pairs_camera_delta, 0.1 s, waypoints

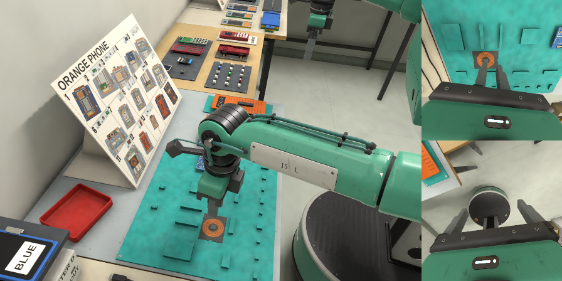R 329 -303 1086, -5 76 64, 34 -59 73, 110. L 10 138 689, -7 75 65, 37 -59 72, 20. Base. Camera 1406, 6 -76 -64

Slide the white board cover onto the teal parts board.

R: position x=+0 y=+0 z=+0 rotation rx=-0.1 ry=+0.0 rz=+0.0 | L: position x=+3 y=-26 z=+26 rotation rx=-1.0 ry=+7.2 rz=+5.7 | base forward=+0 left=+0 turn_left=+0.0
